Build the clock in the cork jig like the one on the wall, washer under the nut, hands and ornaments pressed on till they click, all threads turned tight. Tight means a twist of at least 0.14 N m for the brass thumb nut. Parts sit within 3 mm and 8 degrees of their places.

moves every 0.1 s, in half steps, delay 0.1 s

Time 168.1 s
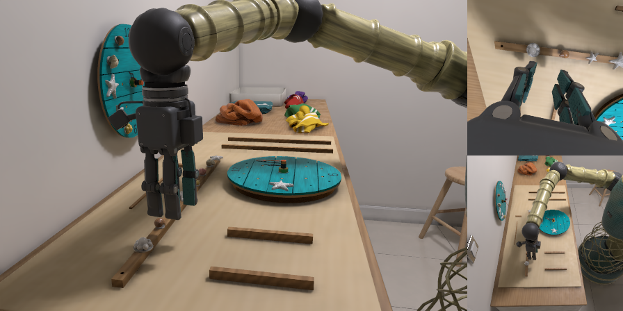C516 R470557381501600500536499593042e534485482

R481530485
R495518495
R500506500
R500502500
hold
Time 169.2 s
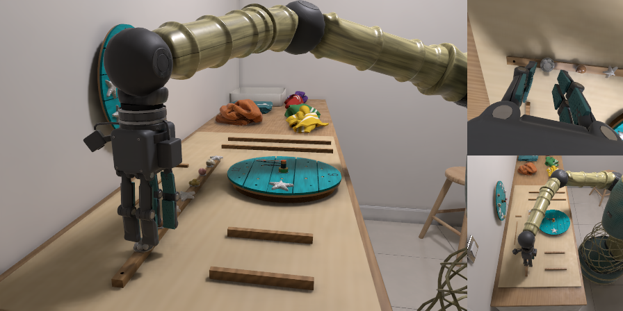C516 R465563376500600500537500593042e533491474

R479524507
R482530505
R491524504
R498512501
hold
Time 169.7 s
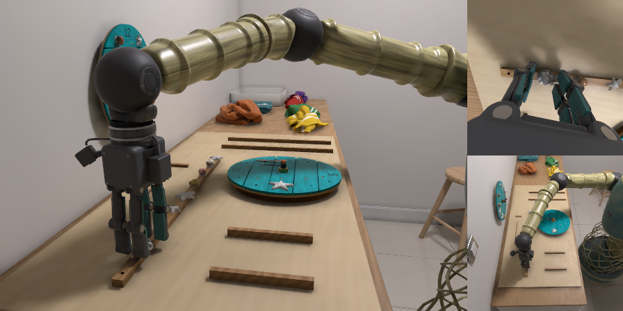C516 R461569377500600500537500593042e532495473

hold
R500500500500500500472
hold
hold
hold
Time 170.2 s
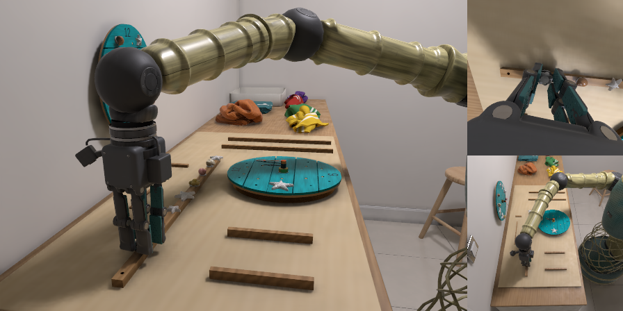C516 R461569377500600500537500593022e532495473

hold
hold
R500484500
R503464503e502486507
R515440521500502500500e505466535
R530432541500504500500e507448560
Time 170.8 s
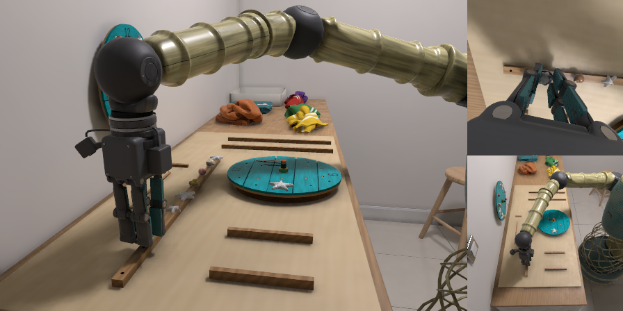C516 R462564378500600500537500593022e533493474

R548450567500508500500e508444593
R563478583500510500500
R567496590499512498500
R568500593499514496500e517466614
R570500593501514496500e520472609
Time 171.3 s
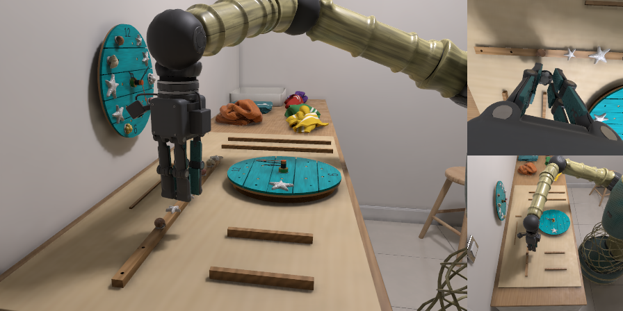C516 R476556397499600499545501589022e535480498

R568500593501516498500e526472604
R568500593501516498500e531474601
R570500593501516498500e533476600
R571502592501518496500e537478595
R569502591501518496500e541482594
